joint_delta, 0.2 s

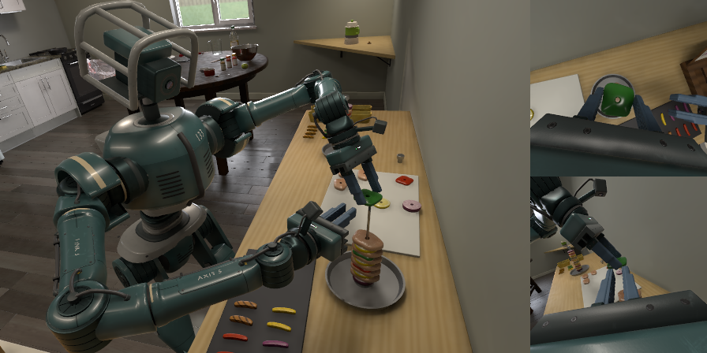R joints 81 33 -85 91 -11 23 -86, 529 66 283, 16 99 -3, 99 -16 -1, 14. L joints 112 44 -95 104 -96 76 52, 537 164 275, 49 -9 -87, -18 -98 0, 53. Torso joints 377. Base. Camera 764 -464 704, -56 67 -50, 80 60 -9

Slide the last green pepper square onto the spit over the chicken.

L490483497483492492502499 B500500500
